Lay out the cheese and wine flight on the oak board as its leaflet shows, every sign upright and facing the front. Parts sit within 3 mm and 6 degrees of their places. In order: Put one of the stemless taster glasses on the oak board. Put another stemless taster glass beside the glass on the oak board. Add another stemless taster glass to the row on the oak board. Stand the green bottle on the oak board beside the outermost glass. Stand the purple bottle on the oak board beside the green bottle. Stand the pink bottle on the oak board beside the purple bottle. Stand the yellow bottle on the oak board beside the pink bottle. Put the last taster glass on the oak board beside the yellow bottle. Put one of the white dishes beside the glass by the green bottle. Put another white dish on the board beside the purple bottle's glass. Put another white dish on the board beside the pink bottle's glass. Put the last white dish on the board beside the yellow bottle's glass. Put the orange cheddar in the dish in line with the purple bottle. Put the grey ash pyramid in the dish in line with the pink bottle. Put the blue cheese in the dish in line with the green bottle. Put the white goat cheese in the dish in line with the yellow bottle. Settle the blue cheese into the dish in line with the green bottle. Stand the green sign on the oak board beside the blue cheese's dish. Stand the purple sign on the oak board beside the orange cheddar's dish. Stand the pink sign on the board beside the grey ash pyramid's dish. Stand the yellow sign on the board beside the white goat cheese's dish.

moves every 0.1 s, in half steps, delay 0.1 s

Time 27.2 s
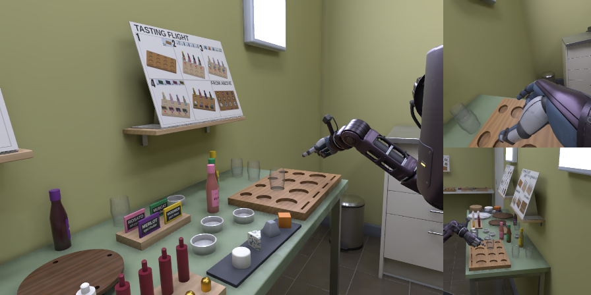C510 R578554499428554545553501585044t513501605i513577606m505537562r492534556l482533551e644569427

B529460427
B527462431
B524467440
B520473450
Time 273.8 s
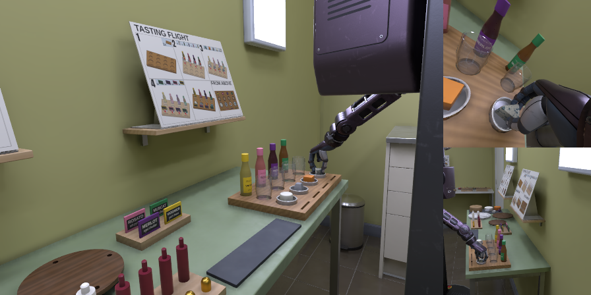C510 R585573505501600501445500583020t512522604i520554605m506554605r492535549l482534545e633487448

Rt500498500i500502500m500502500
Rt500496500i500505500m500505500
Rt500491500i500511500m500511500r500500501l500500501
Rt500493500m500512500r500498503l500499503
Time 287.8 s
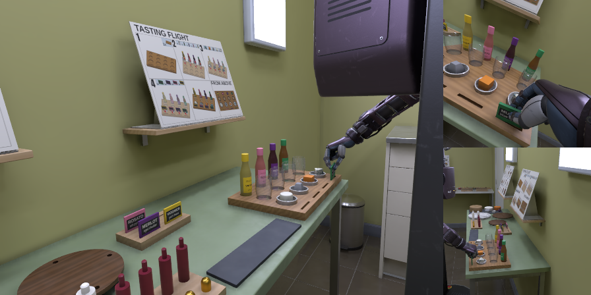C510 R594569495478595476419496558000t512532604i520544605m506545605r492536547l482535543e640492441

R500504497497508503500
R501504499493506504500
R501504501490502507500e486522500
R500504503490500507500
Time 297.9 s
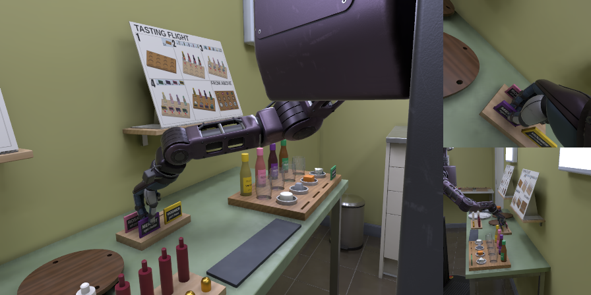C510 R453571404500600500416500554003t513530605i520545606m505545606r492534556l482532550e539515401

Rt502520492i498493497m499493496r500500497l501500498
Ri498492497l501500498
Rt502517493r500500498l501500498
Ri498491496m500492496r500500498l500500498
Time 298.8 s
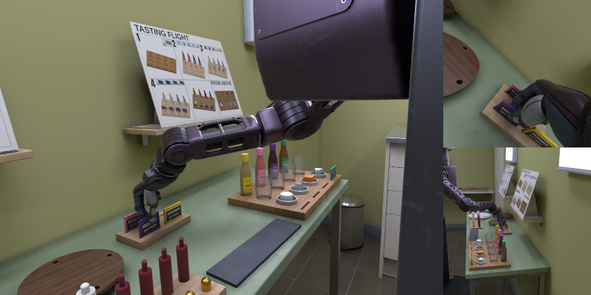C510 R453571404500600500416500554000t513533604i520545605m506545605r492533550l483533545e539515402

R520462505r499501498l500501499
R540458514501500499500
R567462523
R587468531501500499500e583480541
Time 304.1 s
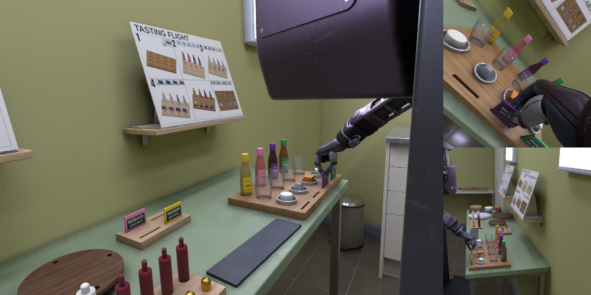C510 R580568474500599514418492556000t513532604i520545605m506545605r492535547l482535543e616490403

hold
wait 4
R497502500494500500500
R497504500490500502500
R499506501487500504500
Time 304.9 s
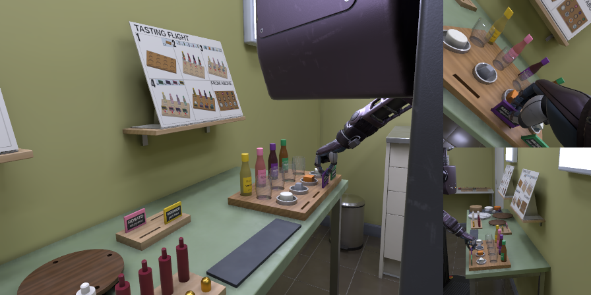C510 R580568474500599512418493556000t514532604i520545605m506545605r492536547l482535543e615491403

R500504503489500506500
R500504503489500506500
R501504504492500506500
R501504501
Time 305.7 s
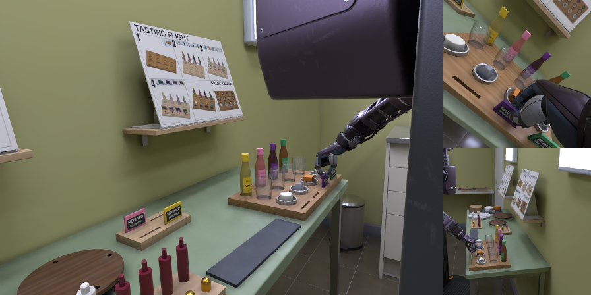C510 R580570475495600503418494557000t514532604i520545605m506545605r492536547l482535543e610495405

hold
hold
R499500499t501509497i499496498m499496498
Rt499500500i500499500m500499500
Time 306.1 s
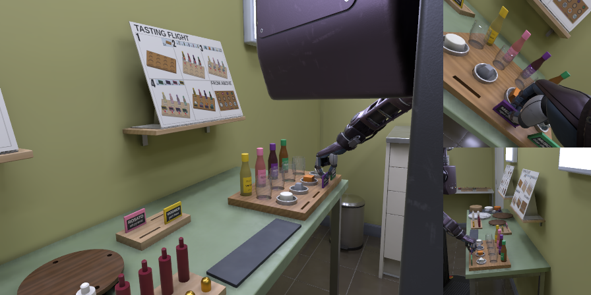C510 R581570475495600503418494557000t514532604i520545605m506545605r492536547l482535543e610495405

Rt500498500i500502500m500502500
R497496497t500496500i500504500m500504500
R499478499t500491500i500512500m500511500r500500501l500500501
R496456496t500490500i500511500m500511500r500499504l500499504
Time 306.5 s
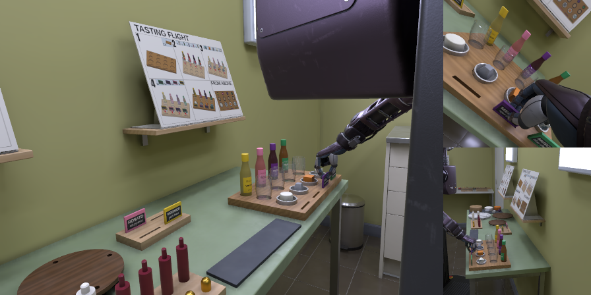C510 R580570475495600503418494557006t513529604i520548605m506548605r492536547l482535543e611494405

R481440490t499494500i500507500m499507500r500499503
R463436481r500499505l500499502
R435440467r500500503l501498503
R409450453t500501500i499500500l501499503
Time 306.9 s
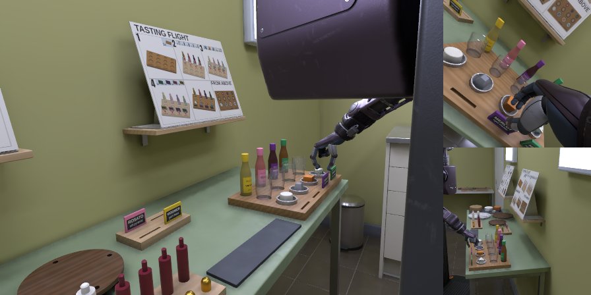C510 R576559473495600503418494557023t513521604i521557605m506557605r492535552l482533546e617485404

R393462446r500500502l501499502e504466507
R386472445l500500501
R386478445l500500501
R386484442r500499501
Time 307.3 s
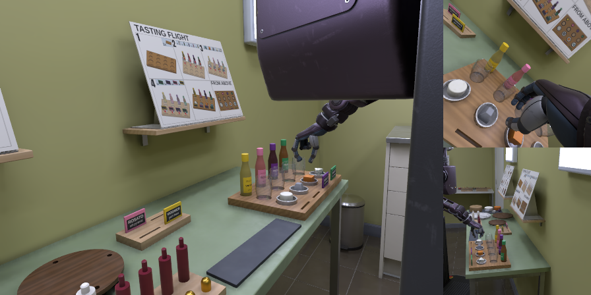C510 R553552461495600503418494557022t513522604i520557605m505557605r492535554l482532549e617480406

R388486443
R388488443
R385490443
R383492445
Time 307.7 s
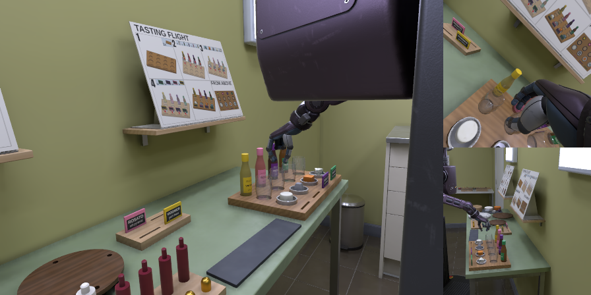C510 R534550452495600503418494557022t513522604i520557605m505557605r492534555l482532550e609484410

R385494449499498501500
R383498451496498501500
R385502455490498504500e417528528
R383502456486498509500
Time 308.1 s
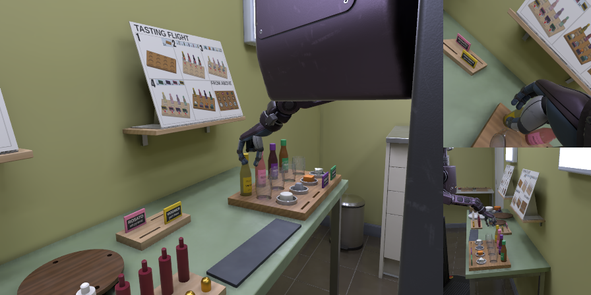C510 R511549442495600501417495556022t513522604i520557605m505557605r492534555l482532550e594491416

R385502458483498509500
R383504456483498509500
R383506456483498509500
R385510458483498509500
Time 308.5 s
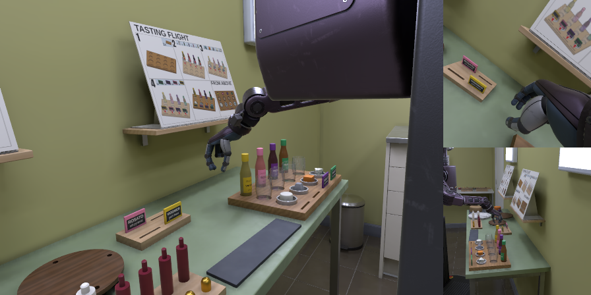C510 R488550434489599490417497556022t513522604i520557605m505557605r492534555l482532550e576496418

R386512456483498509500e402522494
R386516453483498509500e402520489
R388520452483498512500e402522480
R390528452482498510500
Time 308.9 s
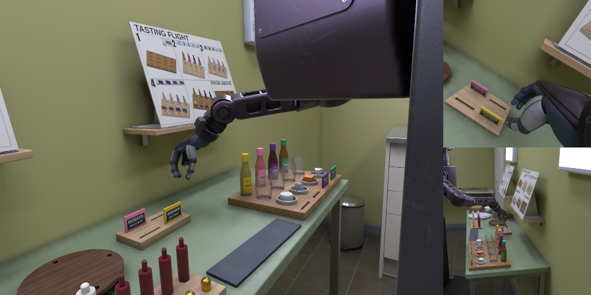C510 R466553425484596477416499555022t513522604i520557605m505557605r492534555l482532550e556501416

R403536453483500509500
R420546456485500507500
R444548465490500507500
R467542474494500506500
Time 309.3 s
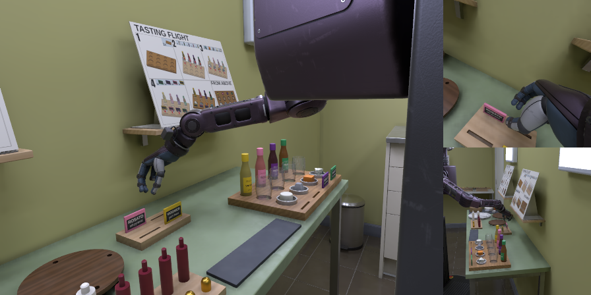C510 R447560416479592466416501554022t513522604i520557605m505557605r492534555l482532550e540506409

R487526487
R497510494
hold
R500500497500500500500
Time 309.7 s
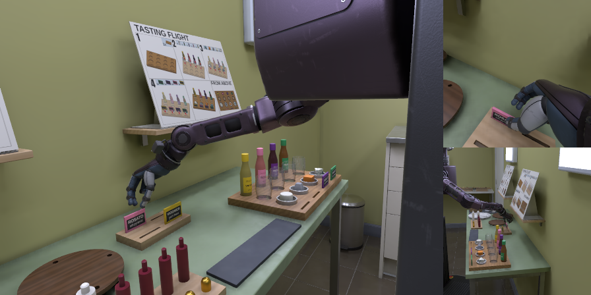C510 R445565414477591465416500554022t513522604i520557605m505557605r492534555l482532550e538508407

hold
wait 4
R501500499
hold
hold
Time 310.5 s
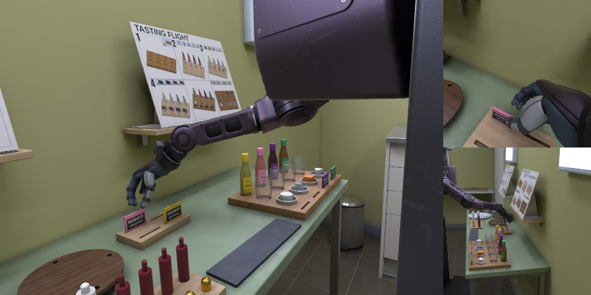C510 R445565414477591464416500554022t513522604i520557605m505557605r492534555l482532550e539508407

R500498497
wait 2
R497510494
R494520489500502500500
R491526486
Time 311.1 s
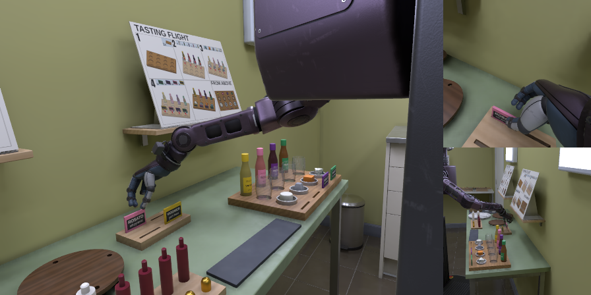C510 R444567413477591464416500554022t513522604i520557605m505557605r492534555l482532550e538509406

R491526486
R493522487
R496518490
hold
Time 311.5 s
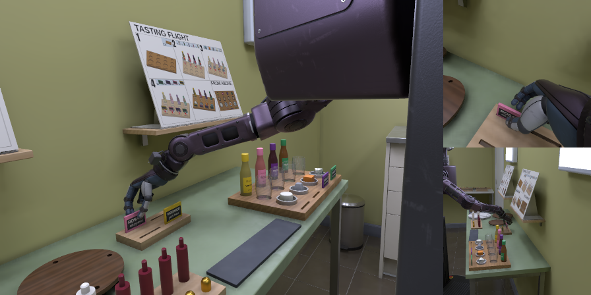C510 R443571411477591464416500555022t513522604i520557605m505557605r492534555l482532550e536511403

R500504497
R500500497
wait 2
Rt500505500i500495500m500496500
hold
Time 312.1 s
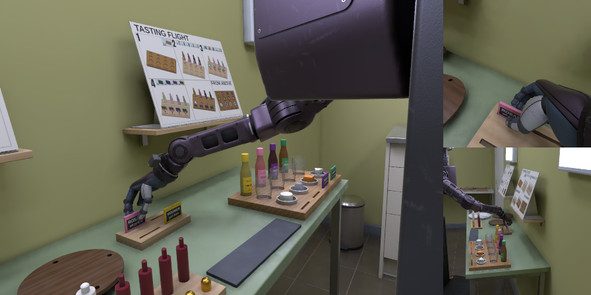C510 R443572411477591464416500555020t513523604i520556605m505556605r492534555l482532550e535511402

Ri500495500m500496500
Rt500504500i500495500m500495500
Rt500504500i500495500
Rt500504500i500495500m500495500
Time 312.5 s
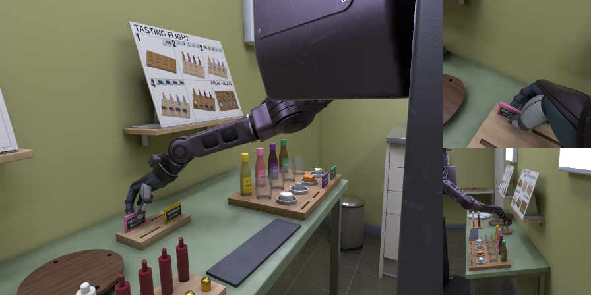C510 R443572411477591464416500555009t513529604i520549605m505550605r492534555l482532550e535511402

Rt500504500i500495500m500495500
Rt500504500i500495500m500495500
Rt500502500m500495500
Rt500504499m500499499
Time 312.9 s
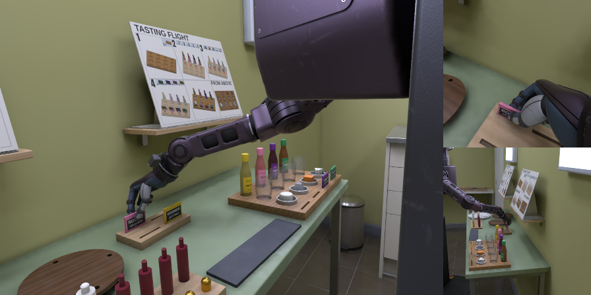C510 R443572411477591464416500555003t513530605i520545606m506546606r492534555l482532550e535511403

Rt501511496i499495498m499497498r500500499l500501499
Rt502518492i498493496m499494496r500500497l501500498
Rt502519492i498491496m499492496
Ri497490496l501500498
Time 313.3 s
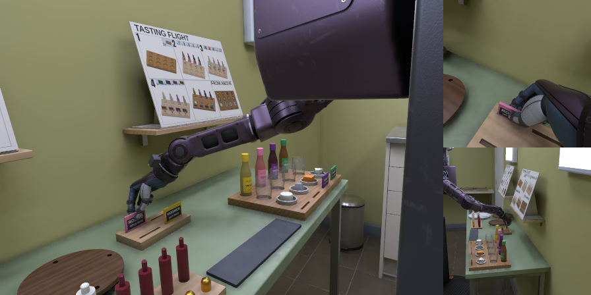C510 R443572411477591464416500555000t513533604i520545606m505546605r492534553l483532548e535511402

Rr500500498l501500498
Rr500500498
Rm500492496r500500498l500500498
R500498497
R500486497r500500498l500500498
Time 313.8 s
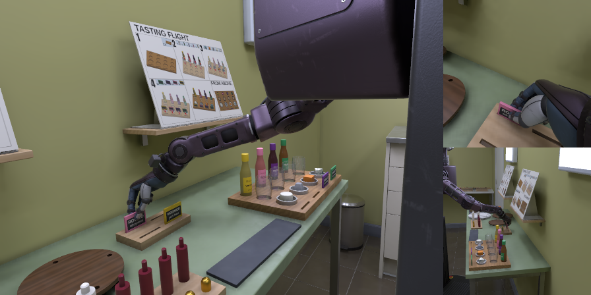C510 R443572411477591464416500555000t513533604i519545606m506545605r492533550l483533545e535511402

R503470500
R517448505e530478532
R536436512e550472543
R563432522503500500500r500501499l500501499e574470550
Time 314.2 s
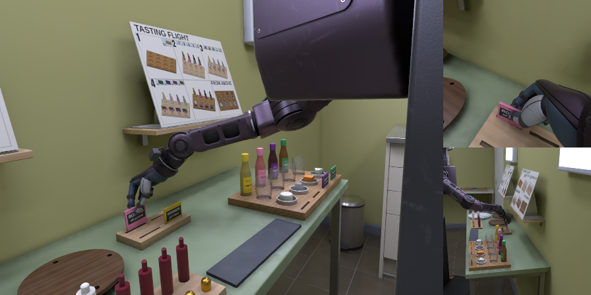C510 R445565412477591465416500555000t513533604i519545606m506545605r492533549l483533544e541508408

R585440530
R602452535503500497500
R611462535
R612472534r499501499l500501500
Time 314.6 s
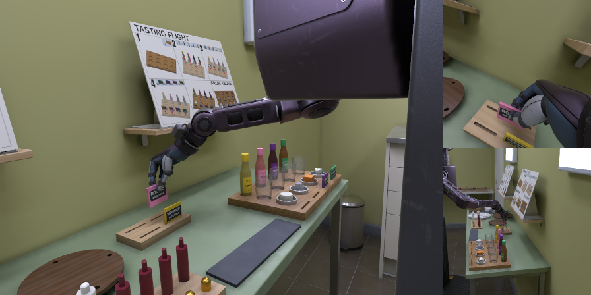C510 R462554418478592467417500555000t513533604i519545606m506545605r492534548l482533543e560503416

R612478534501500499500
R614482535503500497500e606466509
R614484535e600462503
R614486535501500499500
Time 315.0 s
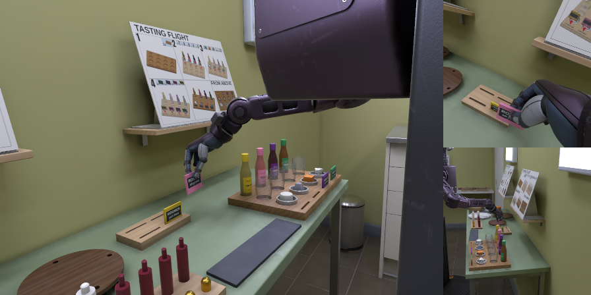C510 R484550426478592468417499556000t513533604i519545606m506545605r491535547l482534543e581497417

R615490537501500499500
R615492537503500497500
R614492535
R614496535
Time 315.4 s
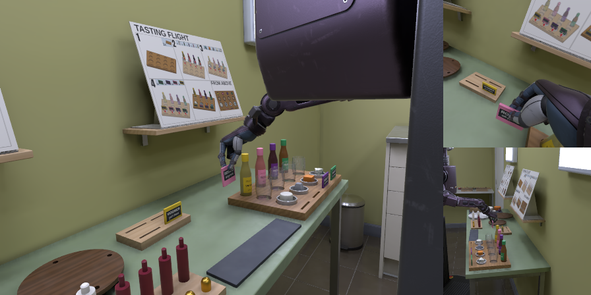C510 R506548433479593470417499556000t513533604i519545606m506545605r491535547l482534543e599491414

R615498537503500497500
R614504538
R612508537503502497500
R611516535
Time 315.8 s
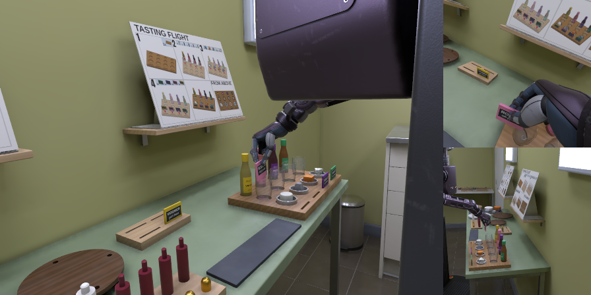C510 R529549441480594471417500556000t513533604i519545606m506545605r491535547l482534543e612486407

R609520537503500497500
R609526537
R607532537503500497500
R599544533503500497500
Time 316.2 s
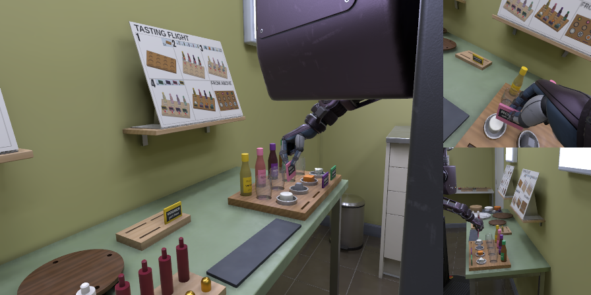C510 R551553448481594472417500556000t513533604i519545606m506545605r491535547l482534543e619485402

R584552529e499516496
R555554518503500497500
R527548510
R509530503
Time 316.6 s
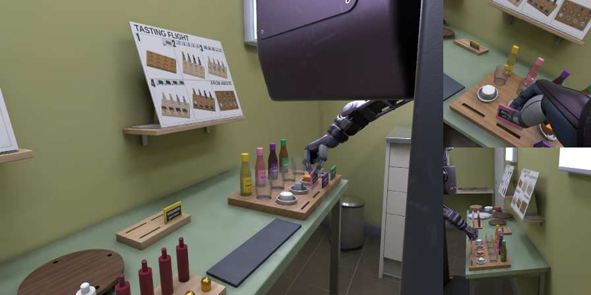C510 R566563453482595474418500557000t513533604i519545606m506545605r491535547l482534543e618489402

R501512499
hold
hold
hold
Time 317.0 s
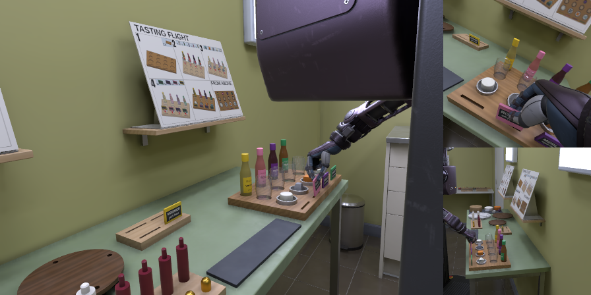C510 R567566454482595474418500557000t513533604i519545606m506545605r491535547l482534543e617490402

hold
Rt501517494m499491496r500501499l500501500
hold
hold
hold
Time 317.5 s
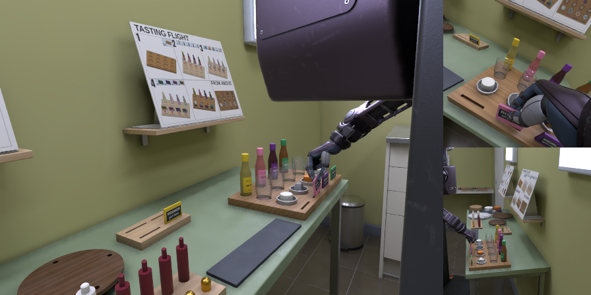C510 R567566454483595474418500557000t512532605i519545606m507545605r491536547l482535543e617490402

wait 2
R496498499
hold
Rt502517493i499491496m498491495
hold
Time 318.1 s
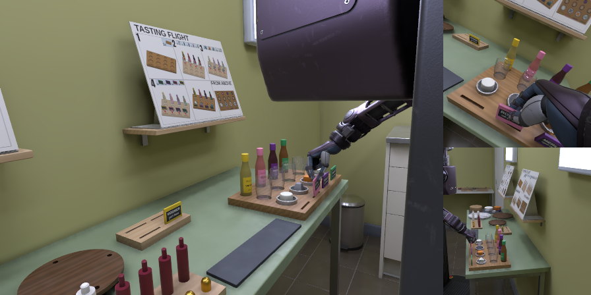C510 R566566454483595474418500557000t512532605i519545606m507545605r491536547l482535543e617490402

hold
R500498500504504504500
R500498500510510507500
R501500499509508506500
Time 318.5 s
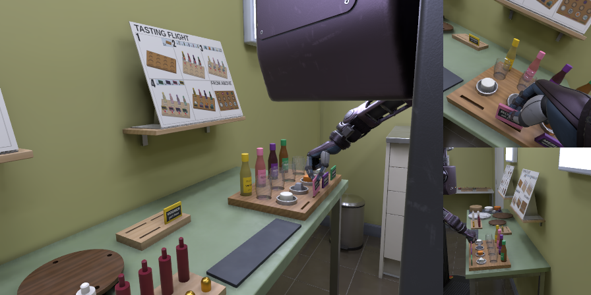C510 R566565454481595476418498558000t513532605i520545605m506545605r491536547l482535543e618490401

R500502497
R499504499
R497506500
R496506499
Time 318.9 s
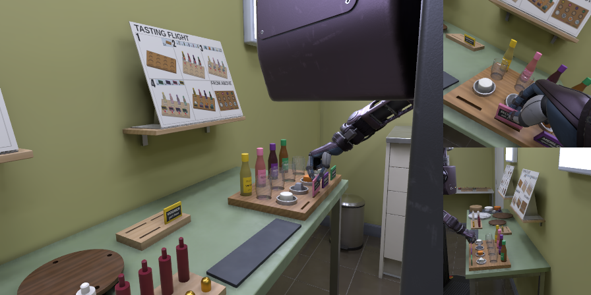C510 R567566454478595479420495560000t513532605i520545605m506545605r491536547l482535543e619490400

R497504497
R499502496
hold
hold
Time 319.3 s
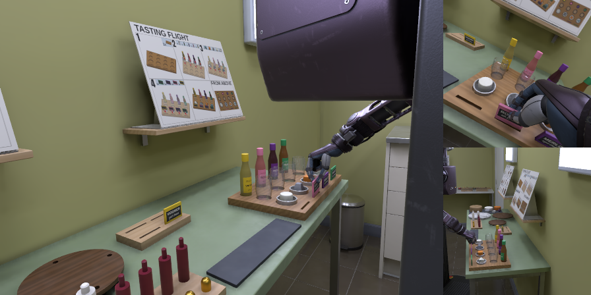C510 R566567454478595479420495560000t513532605i520544605m506545605r491536547l482535543e618491400

hold
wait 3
R500500500499502501500
R499504501496502501500
R500506503492502503500
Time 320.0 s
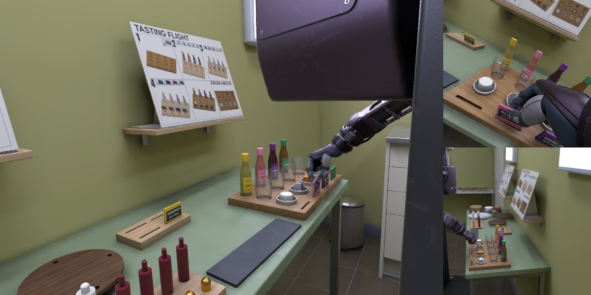C510 R567568454478595478421495561000t513532605i520544605m506545605r491536547l482535543e618491401

R500504503490502504500t503517493i499492497m498490494
R501504504492500506500
R501506501492500506500
R501506501
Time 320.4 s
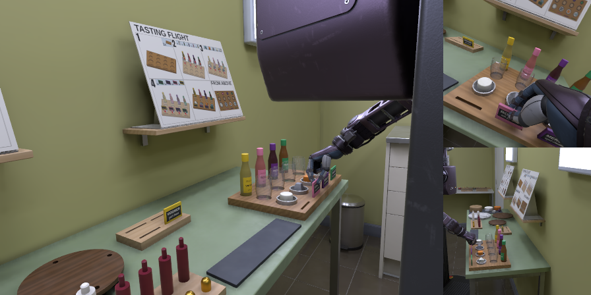C510 R567569455474593473421496561000t513532605i521544606m506545605r491536547l482535543e616494402

R500506500i497493497m499491495
hold
hold
hold
R499500499t501509497i499496499m499495498
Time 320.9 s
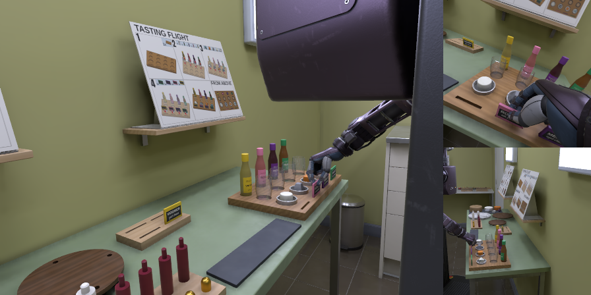C510 R567570455474592472421496561000t513532605i520545606m506545605r491536547l482535543e615495402

R499502499t500499500i501500500m500499500
Rt500498500i500502500m500502500
R499496499t500496500i500504500m500504500
R503480506t500491500i500512500m500511500r500500501l500500501
R506460511t500490500m500510500r500497503l500498504
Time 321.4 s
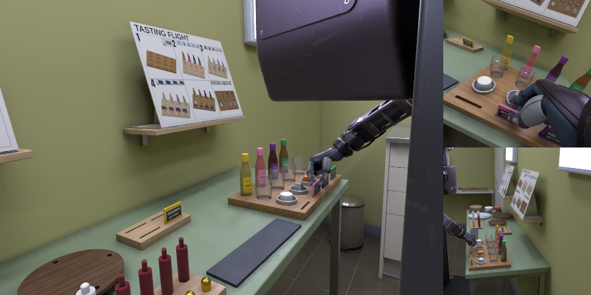C510 R567569455474592472421496561007t513529605i520548606m506548605r491536547l482535543e615494402

R499446513504500496500t500494500i500507500r500498505l500499503
R482444504510500493500m499502500r500499503l501498505
R449450489514498489500r500500502
R419460474517498486500r500500502
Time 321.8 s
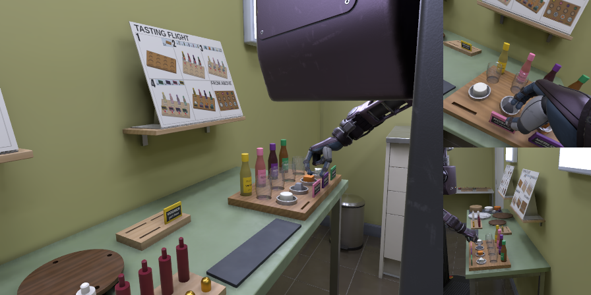C510 R564559457478595476421497561023t513521605i520557606m505557605r491534551l482533548e618488402

R396472460517498486500e496470513
R386480453517498486500r500500502l500500501
R382488449517498486500r500500502
R382492449517498486500
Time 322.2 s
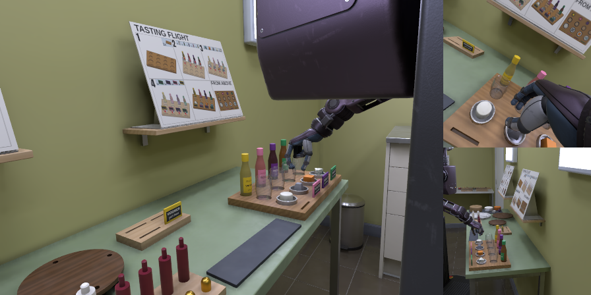C510 R546555450487598486420498559023t513522605i520557606m505557605r492534553l482533549e616484405

R383494451517498488500r500500502
R383494451517498488500
R383496451517500488500
R382498449518500487500
